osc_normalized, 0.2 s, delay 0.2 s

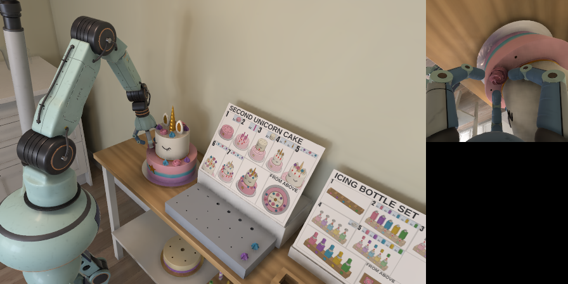R 374 256 67, 15 -12 -98, 78 -60 19, 44, tips 0 -31 132, 26 14 132, -26 14 132. Base. Camera 63 -872 845, 41 73 -54, 89 -44 8

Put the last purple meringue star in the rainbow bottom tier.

[-0.017, 0.009, 0.163, 0.000, 0.000, 0.000, 0.48, 0.000, 0.018, 0.000, -0.020, -0.010, 0.000, 0.025, -0.013, 0.000, 0.000, 0.000, 0.000]
